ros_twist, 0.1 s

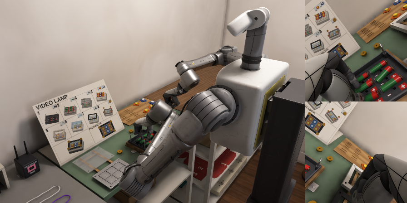R 505 -169 118, 0 0 -100, 100 0 0, 0, tips 22 47 87, 19 51 134, 7 47 80, -11 43 71. L 494 58 56, 0 0 -100, -100 0 0, 4, tips 16 -36 134, 17 -66 136, 7 -47 80, -11 -44 71. Base. Camera -246 914 830, 56 -70 -45, -78 -63 1

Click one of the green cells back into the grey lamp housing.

right_twist: {linear: {x: 0.000, y: 0.000, z: 0.000}, angular: {x: 0.00, y: 0.00, z: 0.00}}
right_gripper: {position: 0.000}
right_thumb: {thumb_x: 0.000, thumb_y: 0.000, thumb_z: 0.000}
right_index: {index_x: 0.000, index_y: 0.000, index_z: 0.000}
right_middle: {middle_x: 0.000, middle_y: 0.000, middle_z: 0.000}
right_ring: {ring_x: 0.000, ring_y: 0.000, ring_z: 0.000}
left_twist: {linear: {x: 0.000, y: 0.000, z: 0.000}, angular: {x: 0.00, y: 0.00, z: 0.00}}
left_gripper: {position: 0.004}
left_thumb: {thumb_x: 0.000, thumb_y: 0.000, thumb_z: 0.000}
left_index: {index_x: 0.000, index_y: 0.000, index_z: 0.000}
left_middle: {middle_x: 0.000, middle_y: 0.000, middle_z: 0.000}
left_ring: {ring_x: 0.000, ring_y: 0.000, ring_z: 0.000}
cmd_vel: {linear: {x: 0.000, y: 0.000}, angular: {z: 0.00}}
